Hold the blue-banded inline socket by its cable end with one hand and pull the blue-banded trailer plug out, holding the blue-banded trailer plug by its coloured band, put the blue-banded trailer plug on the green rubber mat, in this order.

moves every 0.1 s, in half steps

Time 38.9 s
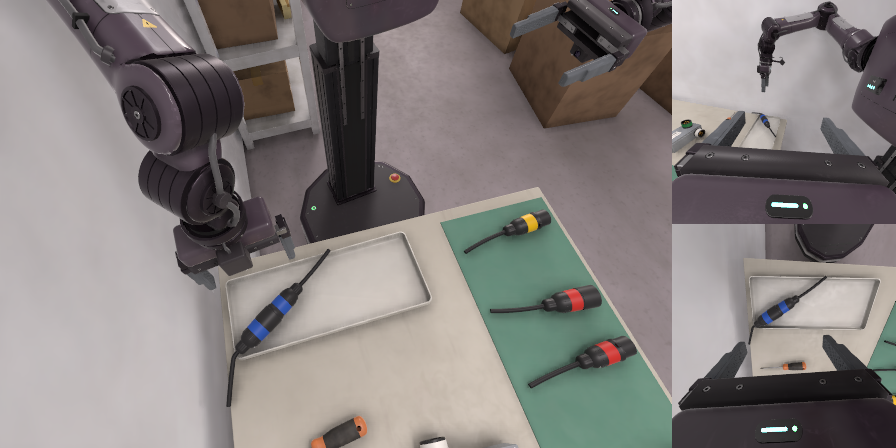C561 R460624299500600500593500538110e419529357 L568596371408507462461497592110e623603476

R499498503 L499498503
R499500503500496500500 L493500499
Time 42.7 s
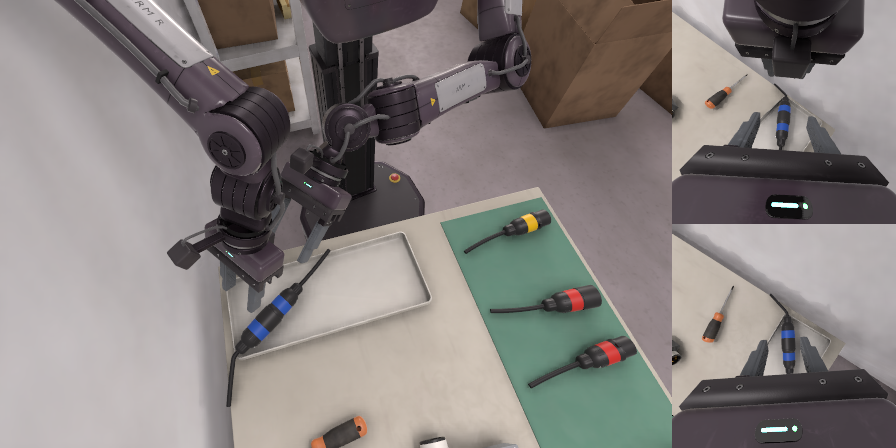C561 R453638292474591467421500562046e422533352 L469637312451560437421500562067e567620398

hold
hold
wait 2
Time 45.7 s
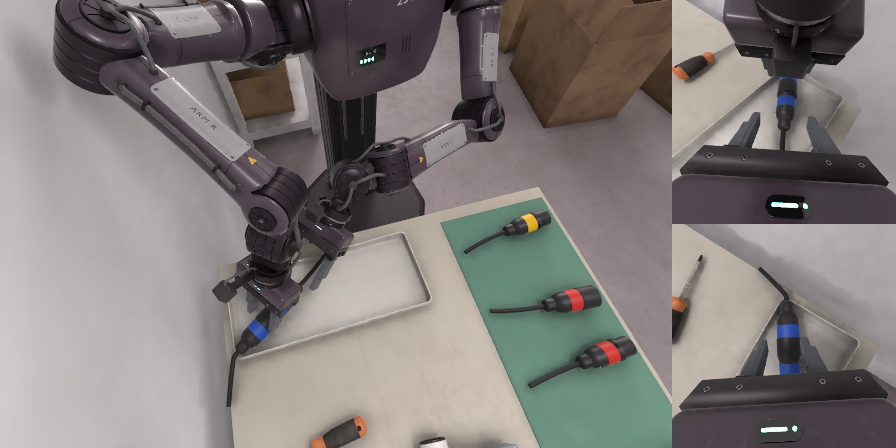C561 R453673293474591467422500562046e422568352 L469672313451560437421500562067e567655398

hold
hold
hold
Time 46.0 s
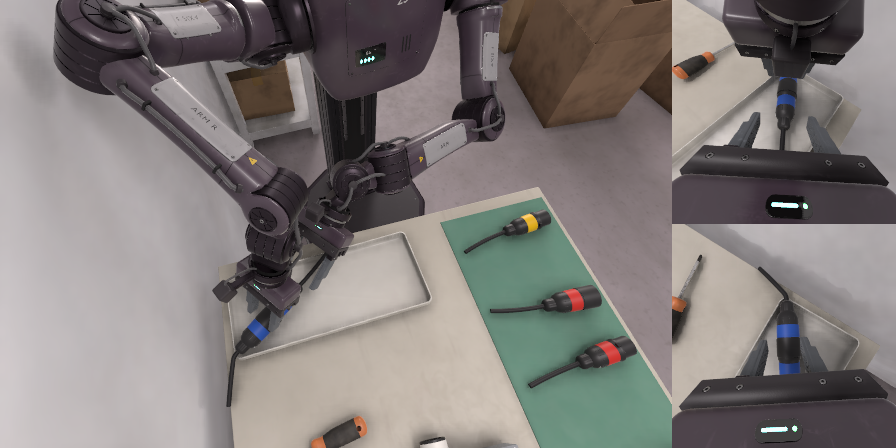C561 R453673293474591467422500562046e422568352 L469672313451560437421500562067e567655398

Le507486487
Le516474478
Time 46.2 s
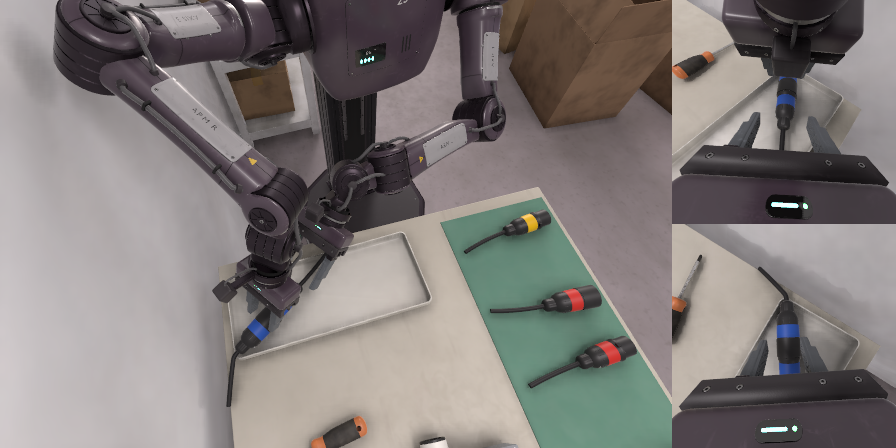C561 R453673293474591467422500562046e422568352 L469672313451560437421500562067e568654397

R499498503 L500500500500500500489e513474478
R495502498503500501500 L494504492501500502500e499482485
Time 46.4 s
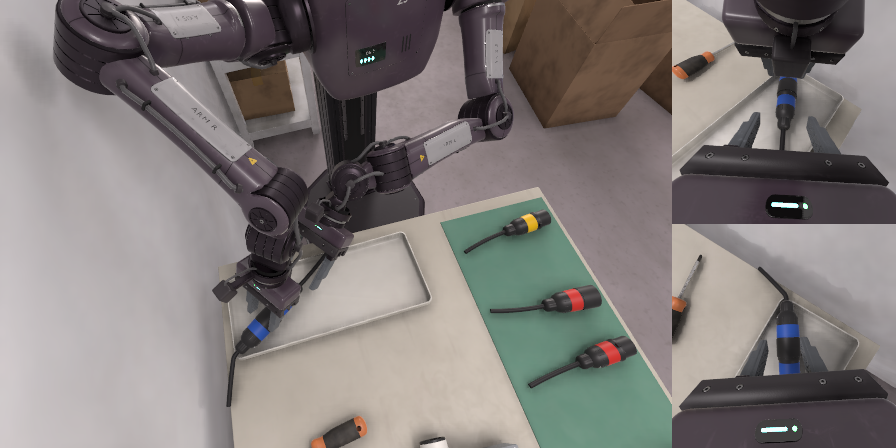C561 R453673293474591467422500562046e422568352 L469672313451560437421500562067e569651395

R488504495505502502500 L485506483501502506500
R482506491509504504500 L474512471502504508500
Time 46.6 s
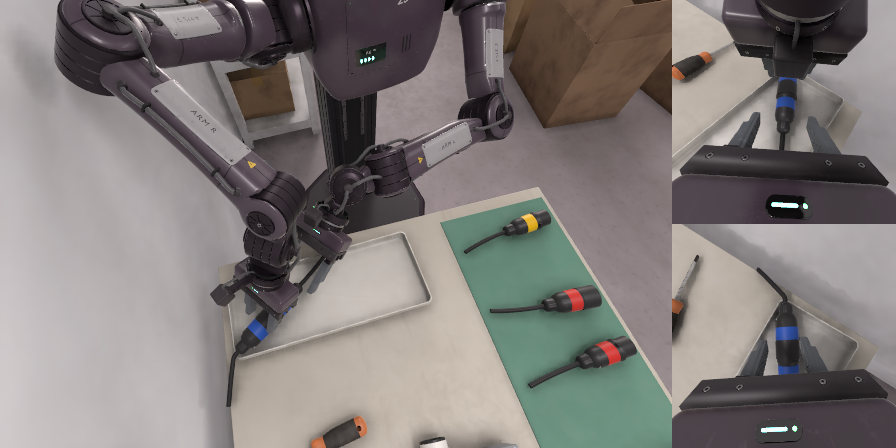C561 R452674292473591469422498563046e422568351 L467673311449560438422498562066e568650394

R479508488510504506500 L469518464503504510500
R479510488509504504500 L469524464504502512500
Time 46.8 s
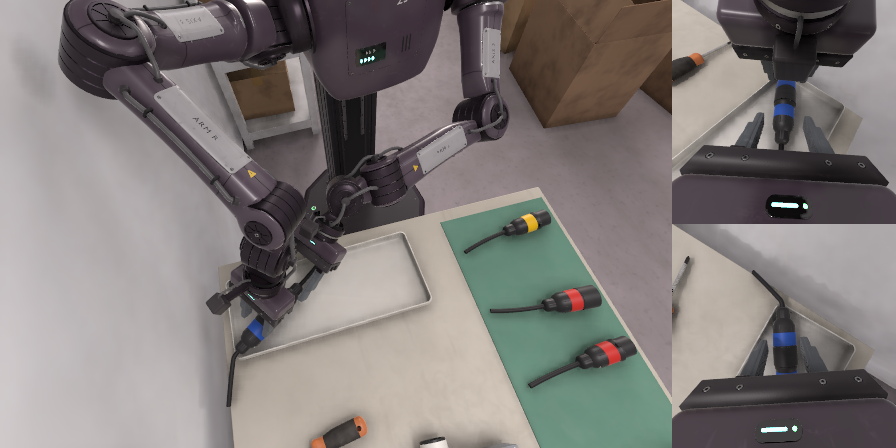C561 R449675290471592473423494564046e425569350 L463675306446559439423495563056e564649392

R482506491508502503500 L472530471503502510500e466484486
R488502495505502502500 L480534483501502506500e477480485
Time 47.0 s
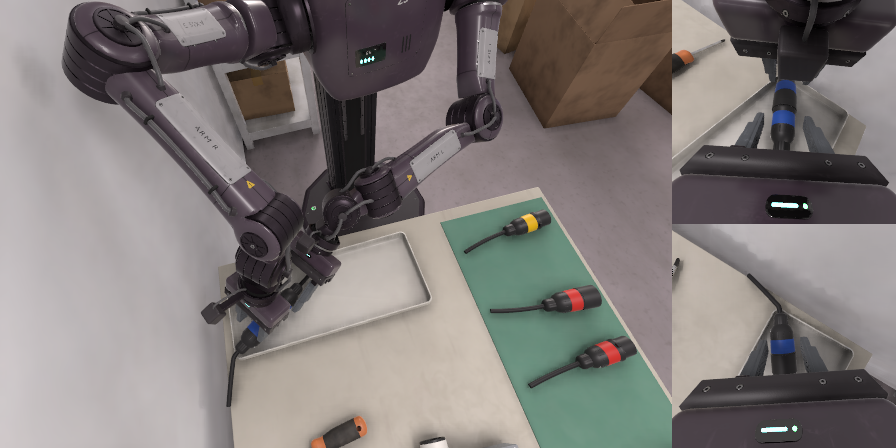C561 R447676289469592477424491564046e426569349 L460679303444558441424491564056e561647391

R495500498 L487534493500502504500e487482488
R498500501501500502500 L496526500e493488490
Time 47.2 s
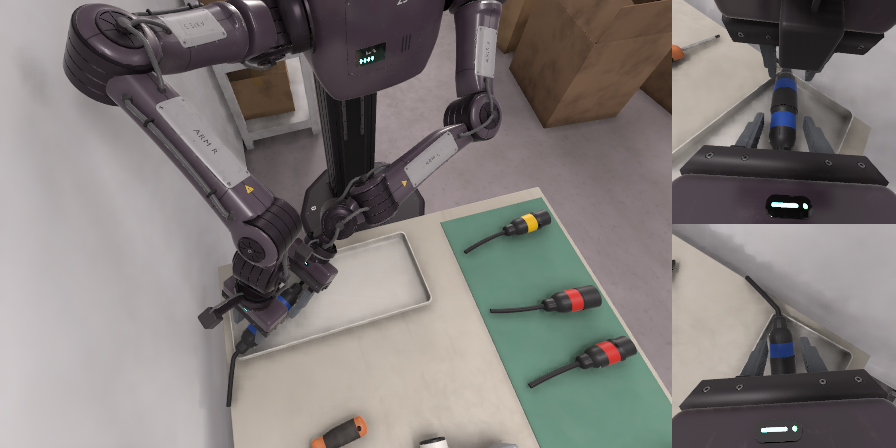C561 R446676288469592478424490564046e426569349 L458683301442557441424490564056e560645390

L499516503e496492493
hold
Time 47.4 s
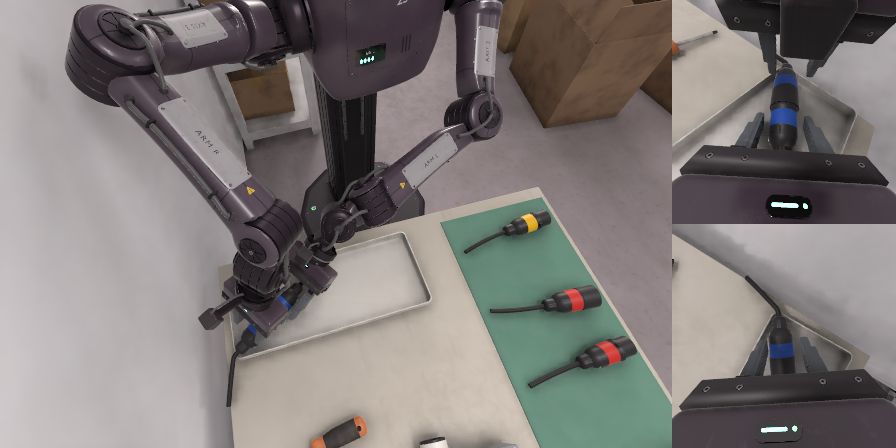C561 R446676288468592478424489564046e427570348 L458685301442557441424489565056e560645389

hold
L502498504500500500460
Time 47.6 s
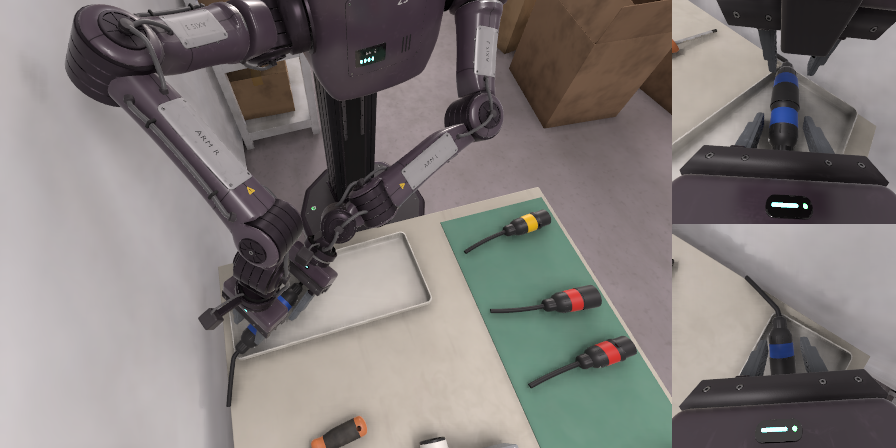C561 R446676288468592478424489564046e427570348 L458685301442557441424489564056e560645389

L502498504500500500460
L501498502500500500460
hold
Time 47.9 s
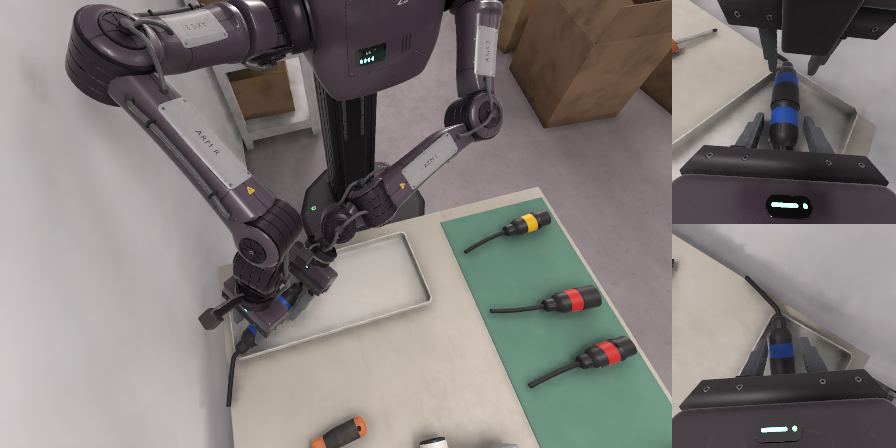C561 R446676288468592478424489564046e426570348 L458685301442557441424489564055e560645389

hold
L502498504500500500460
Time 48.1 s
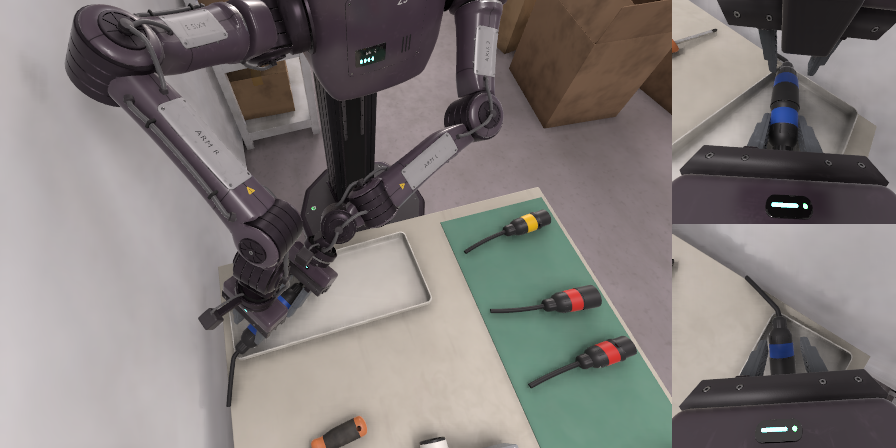C561 R446676288468592478424489564046e426570348 L458685301442557441424489564035e560644389

L502498504500500500464
hold
hold
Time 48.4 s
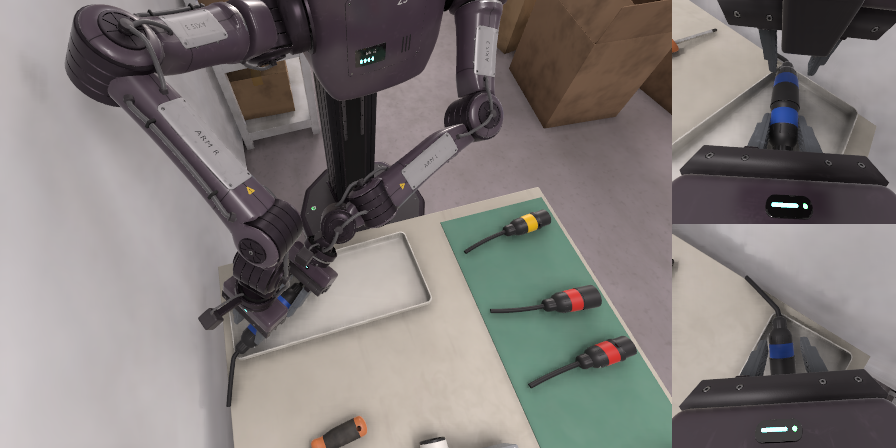C561 R446676288468592478424489564046e426570348 L458685301442557442424489564035e560645389

R502500504 L504494509
R503504505 L510490515
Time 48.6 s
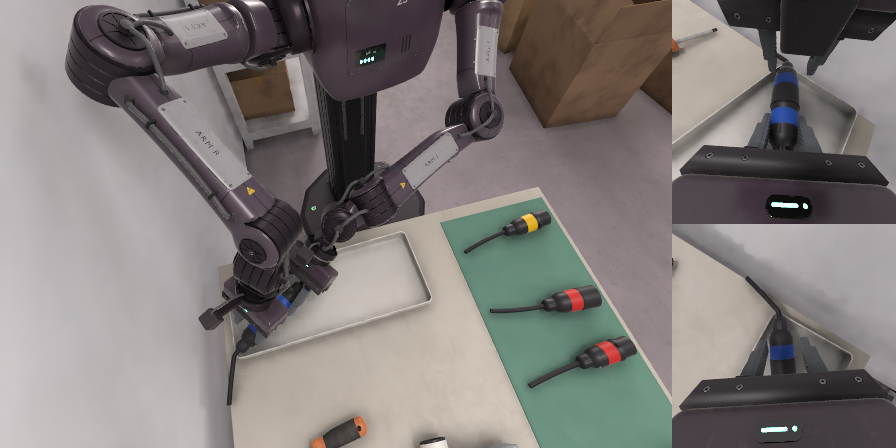C561 R446677288468592478424489564046e427570348 L459685302442557442424489565035e561645389

R501508506 L518490527
R502514508500500500496 L525492541
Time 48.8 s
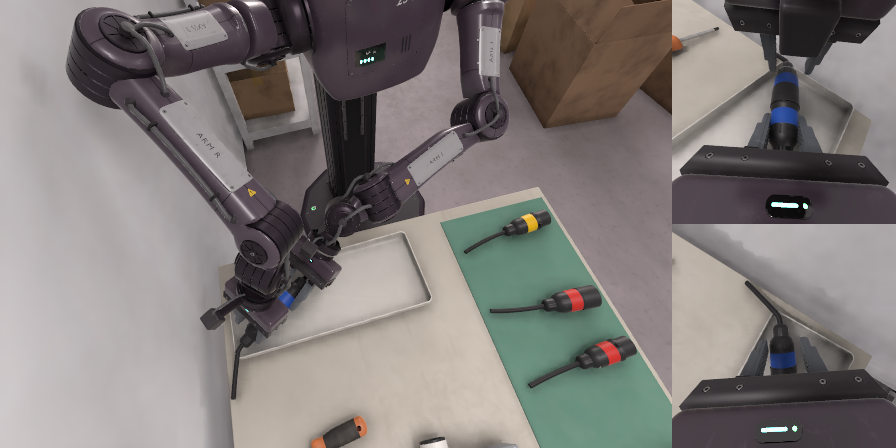C561 R446678289468592478424489564046e427570348 L461684305442557442424489564035e564646390

R502518508 L526494543
R501522506498500501492 L522496536
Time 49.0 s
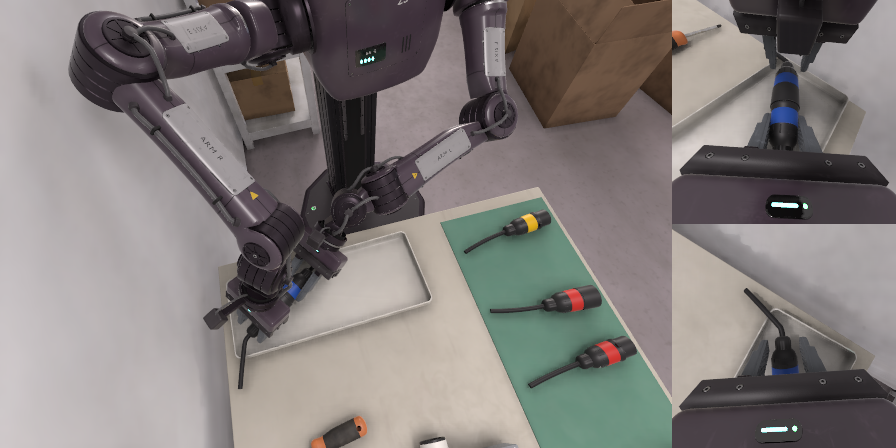C561 R446680289468592478424489564038e427571348 L464684310442557441424489564035e569648392

R500524504 L513500522
R498524505500500500500 L505502511
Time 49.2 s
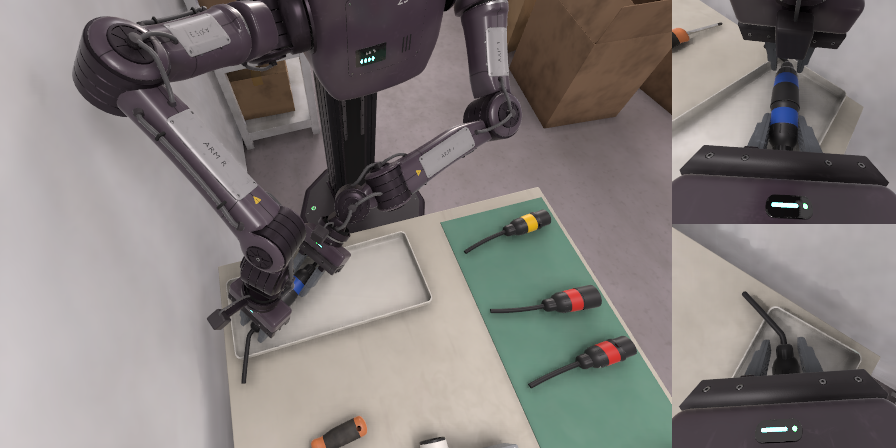C561 R446683290468592478424489564038e428572347 L465684312442557441424489564035e571649393

R497520504 L502502504
R499514503
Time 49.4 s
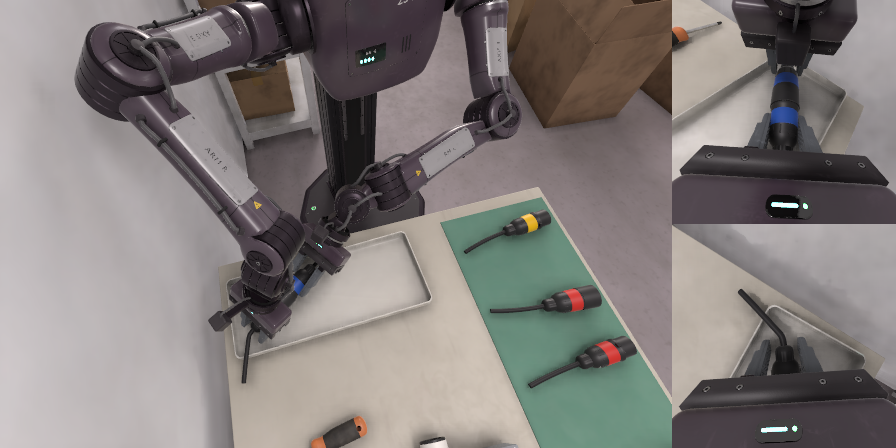C561 R446686290468592478424489564038e428574346 L465684312442557441424489565035e571649393

R500508504 L502500504
hold
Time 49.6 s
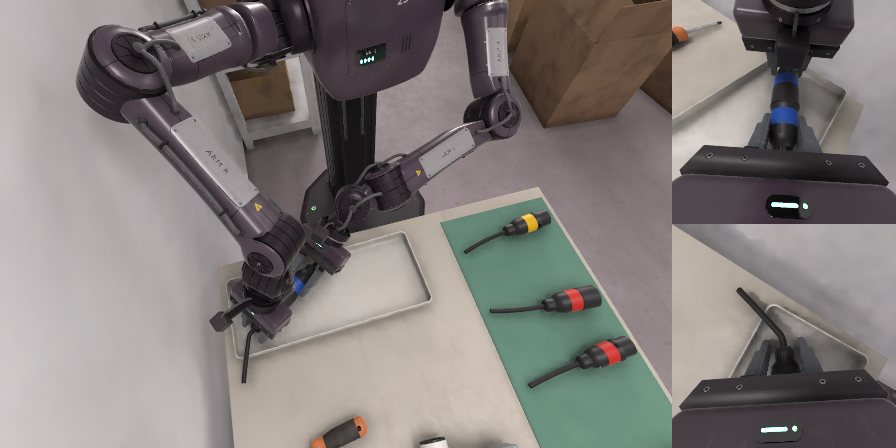C561 R446687290468592478424489564038e428574346 L465684312442557441424489564035e571649393

hold
R501496502500500500462
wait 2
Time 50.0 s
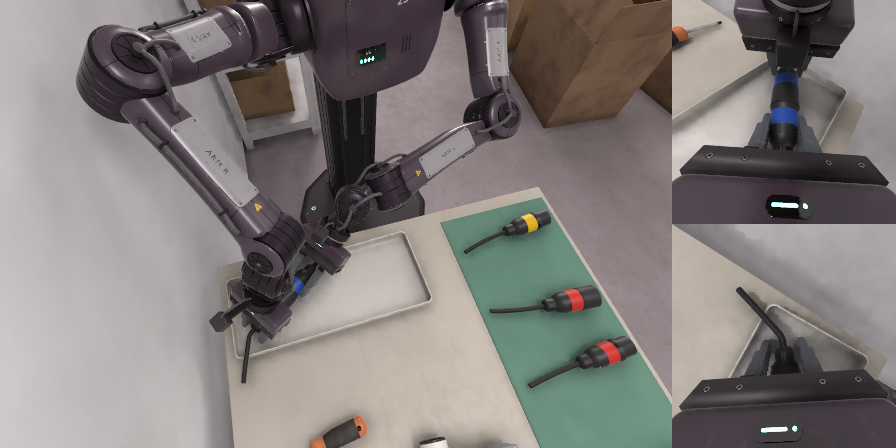C561 R446687290468592478424489564038e428574346 L465684312442556441424489564035e571649393

hold
hold
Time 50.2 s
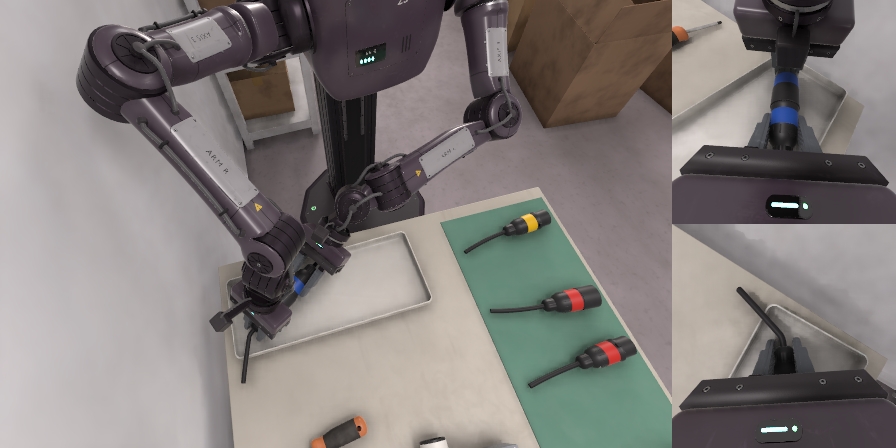C561 R446687290468592478424489564023e428574346 L465684312442556441424489564035e571649393

hold
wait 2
R497492499 L503494505
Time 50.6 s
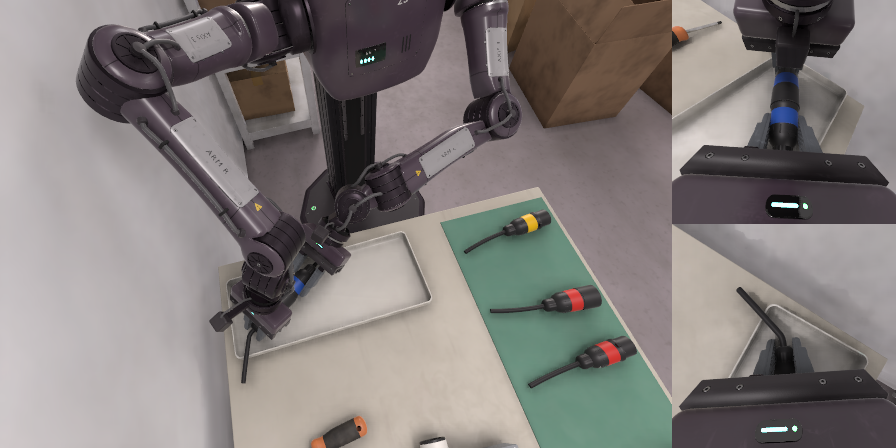C561 R446687290468592478424489564023e428574346 L465684312442556441424489564035e571649393

R496488496 L506488508
R492488493 L508488512494500505500
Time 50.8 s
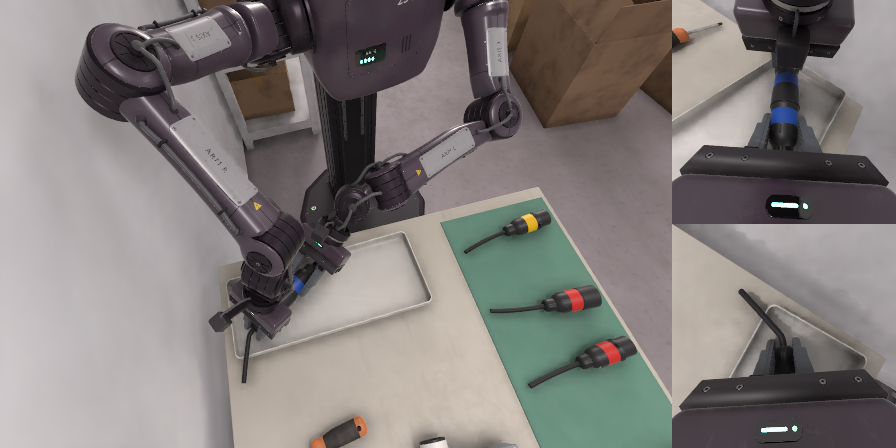C561 R446686290469593479424489564023e428574346 L465683312442557441424489564035e572649393

R488490490 L511490512489498510500
L512494514502492499500
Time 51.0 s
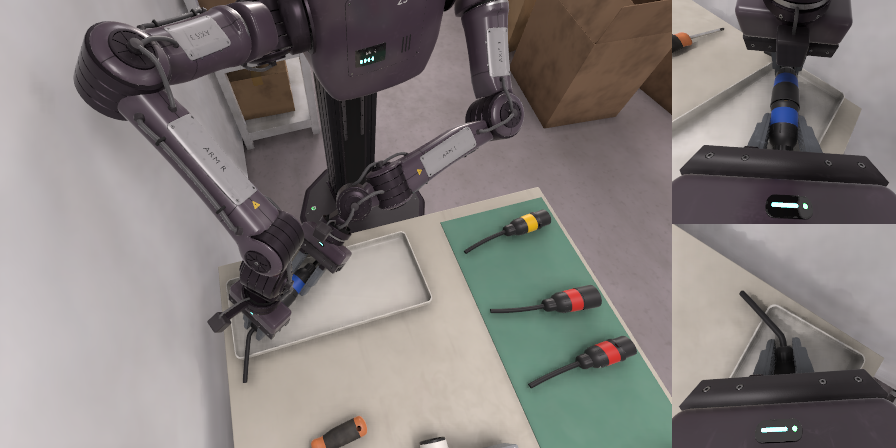C561 R446685290469593479424489564023e428573346 L465683312441553439424489564035e573650394

L513498513514490488500
L510502515512508489500
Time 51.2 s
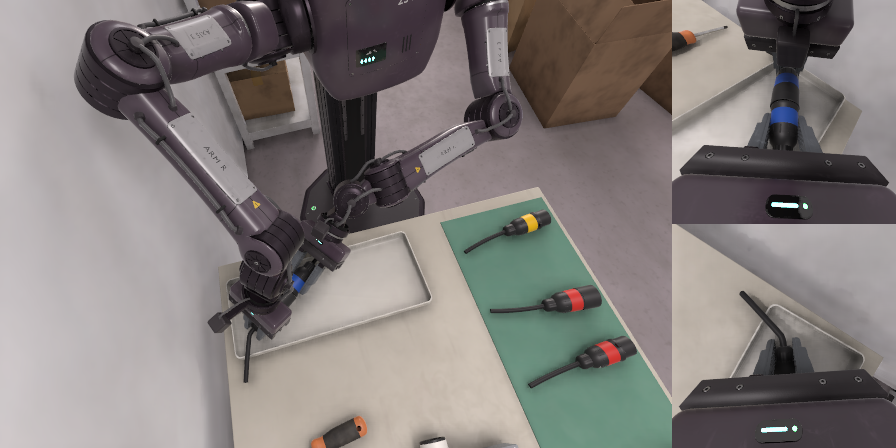C561 R446685290469593480423489563023e428573346 L465682312444557439422489561035e571649393

L510504515503522496500e509498500
L512502514492510506500
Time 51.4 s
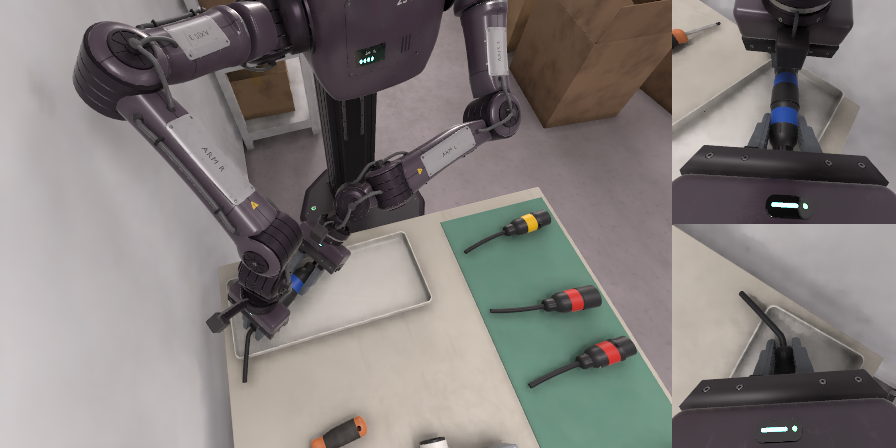C561 R446685290469593480424489564023e427573346 L465682312441558444426489566035e571648393

L512498514488492511500
L513498516499486498500
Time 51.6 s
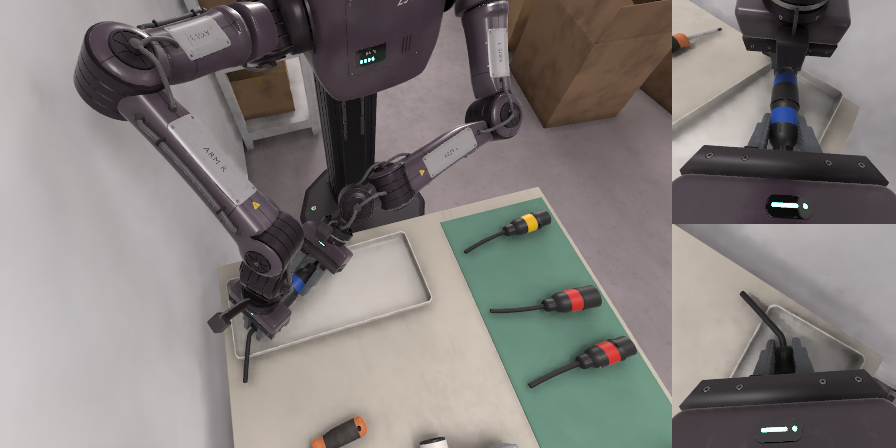C561 R446685290469593479424489564023e428573346 L465682312440553440425489565035e573651395

L512500514513488487500
L510502515512506489500
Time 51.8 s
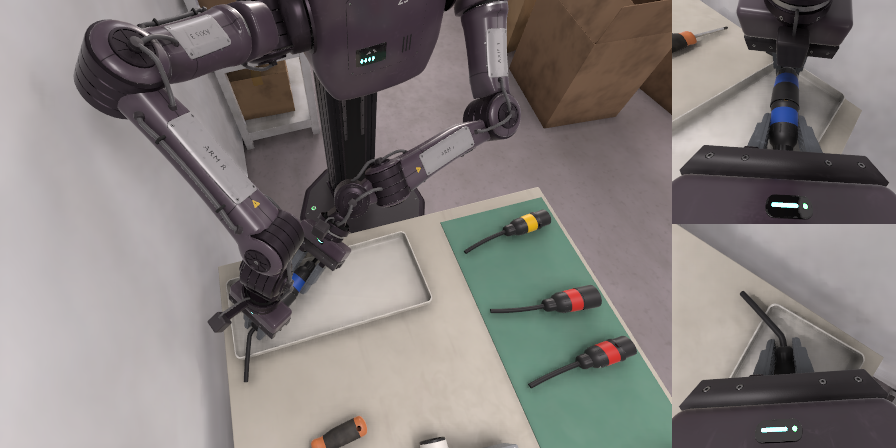C561 R446685290470593479423489563023e427573346 L465682312444557439422489561035e571650394

L512504514505522497500
L512502514492512506500
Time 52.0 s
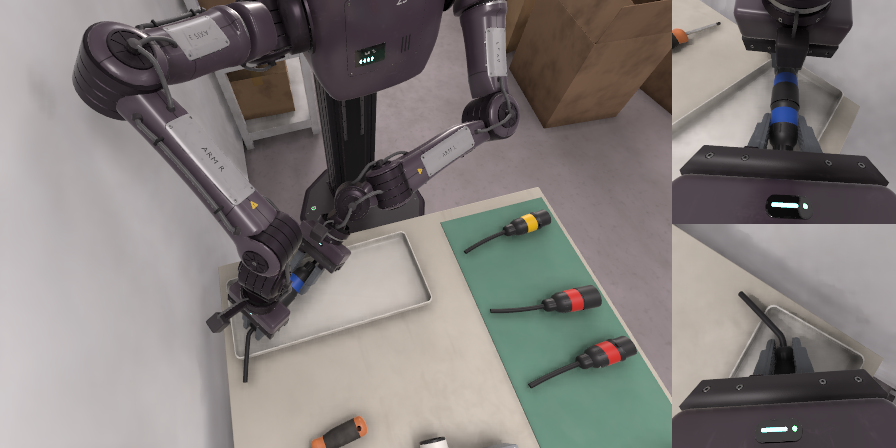C561 R446685290469593480424489564023e427573346 L465682312441558444426489567035e571649393

L512500514486492512500
L511500517499484498500e501518515
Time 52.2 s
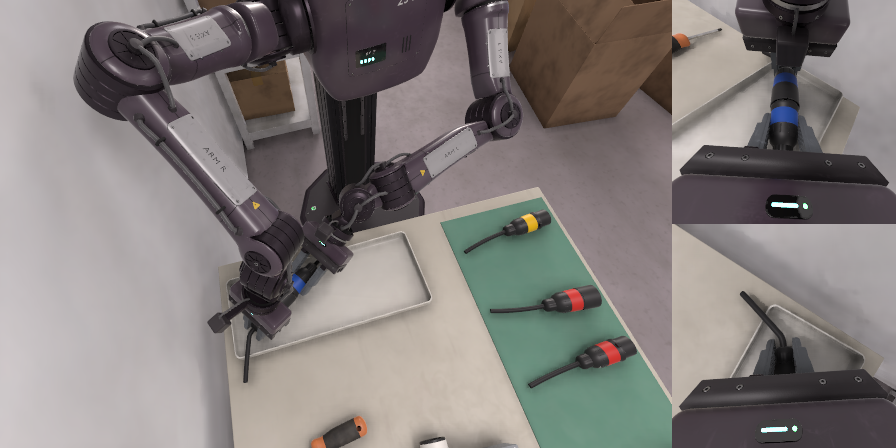C561 R446685290469593479424489564023e428573346 L466683312440552440425489565035e573651395

L513500516515488486500e481502498
L512502514514508488500e492494493
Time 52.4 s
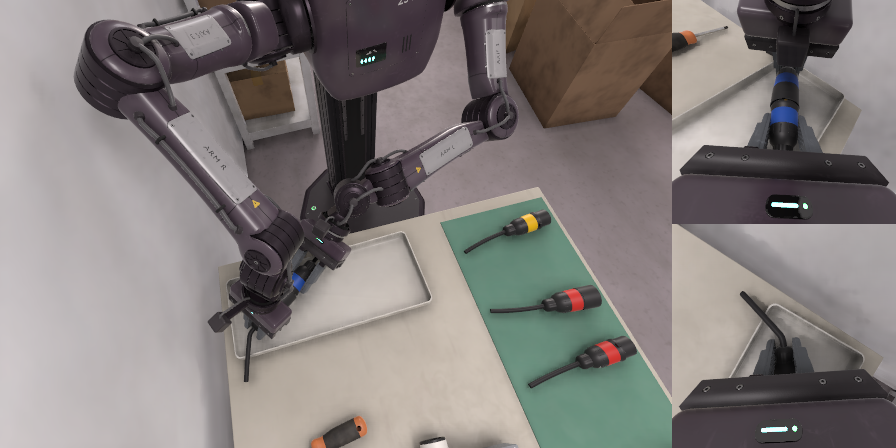C561 R446685290470593479423489563023e427573346 L465682313444557439422489561035e570651395

L512504514504522496500
L512502514492510506500
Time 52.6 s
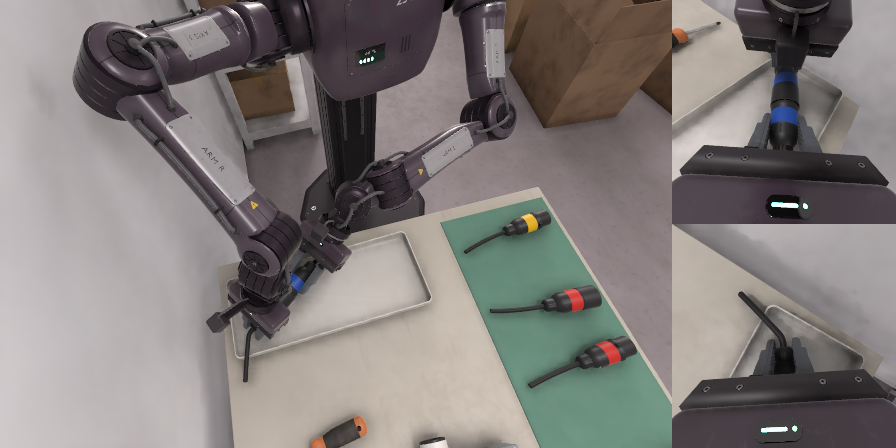C561 R446685290469593480424489564023e427574346 L465682312441558444426489566035e571651394

L513500516486492512500
L511500517500486500500
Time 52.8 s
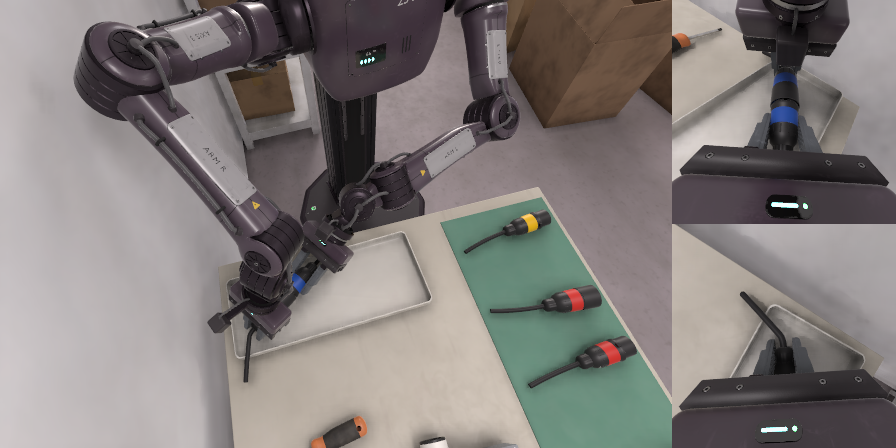C561 R446685290469593479424489564023e427573346 L466682312440552439425489565035e573653397

L513500516515488486500
L512502514513506487500
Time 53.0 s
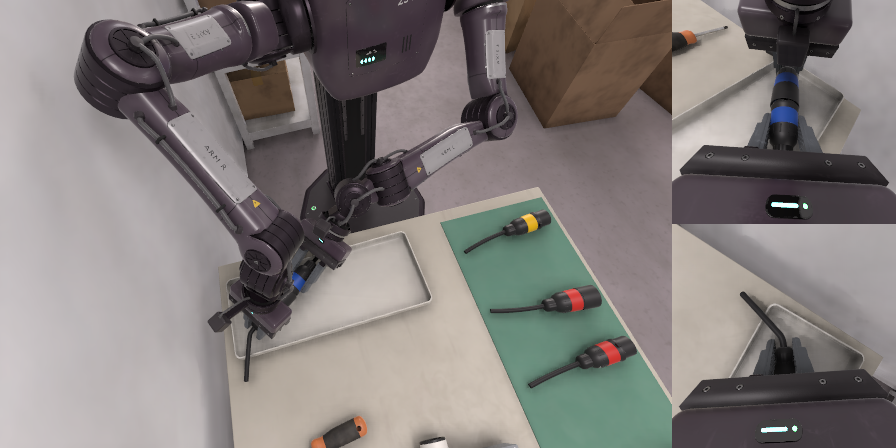C561 R446685290470593480423489563023e427573346 L465682313444557439422489561035e570652396

L512506514504522496500
L512504514492512506500e522514518
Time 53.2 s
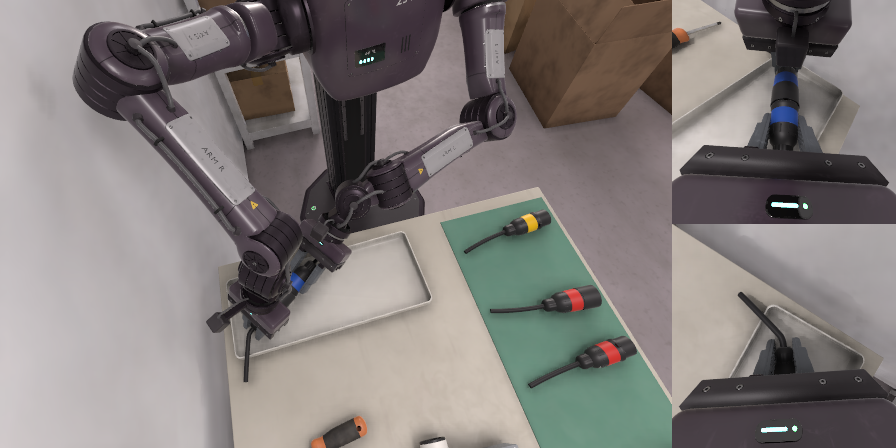C561 R446685290469593480424489564023e427574346 L465682312441558444426489566035e571651395

L513500516486492512500
L513498516500484500500
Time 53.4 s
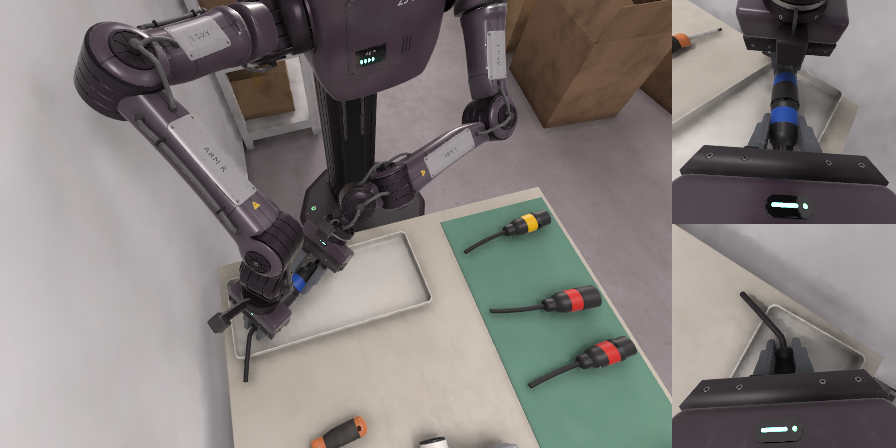C561 R446685290469593480424489564023e428573346 L466682312440552439425489565035e572654398

L513500516515488486500
L512504514513508487500
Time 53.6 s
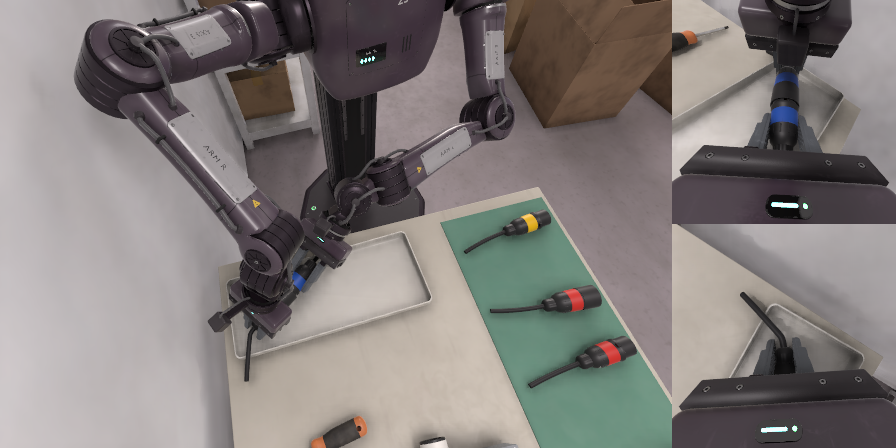C561 R446685290470593480423489563023e427573346 L466682313444557439422489561035e570653397

L512506514504522496500
L513502513492510506500
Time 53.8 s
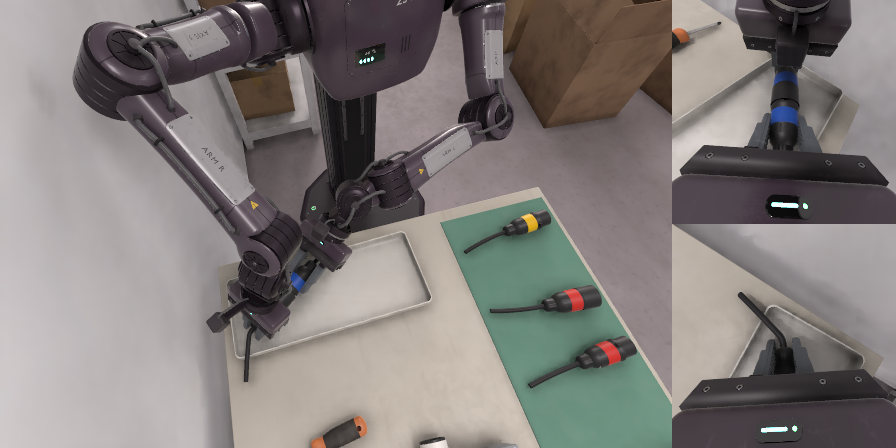C561 R446685290469593480424489564023e427574346 L466682313441558444426489566035e570652396

R490492489 L513500516488492511500
L512500519500486500500
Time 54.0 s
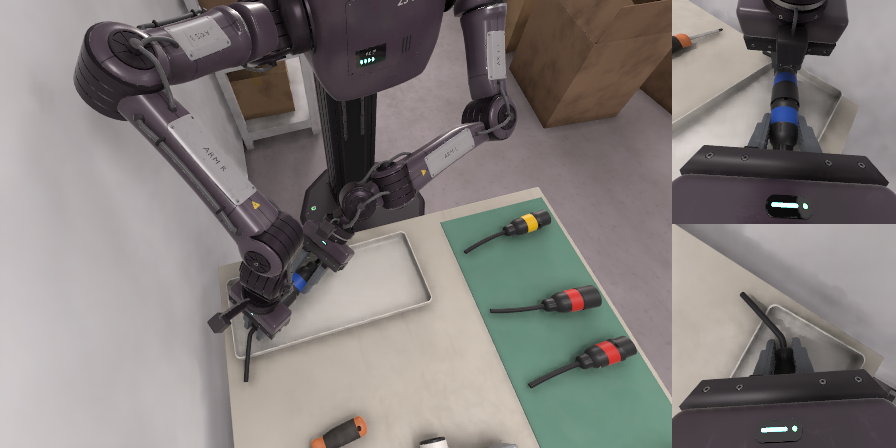C561 R446685290469593479424489564023e427573346 L466682313440552439425489565035e572654398

L513502516515488486500e480502501
L512504514513506487500
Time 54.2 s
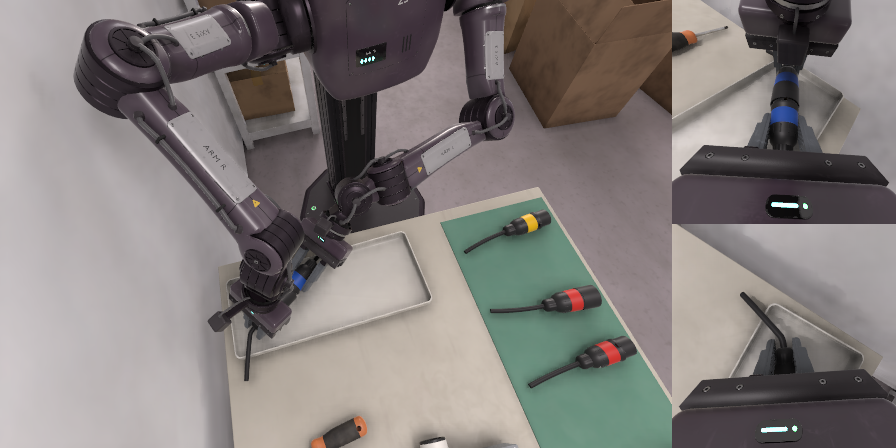C561 R446685290470593480424489563023e427573346 L466682313444557439422489561035e570654398

L512506514504522496500
L513502513492512506500
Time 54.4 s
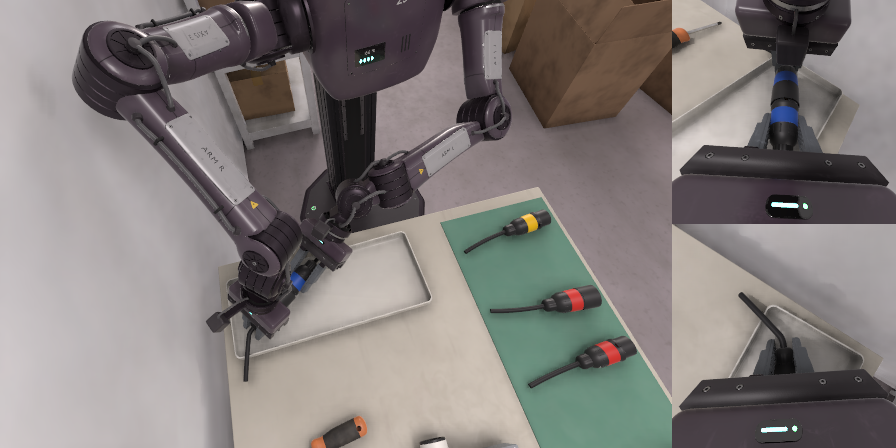C561 R446685290469593480424489564023e427573346 L466682313441558444426489567035e570654397

L513500516488492511500
L511500517500484500500
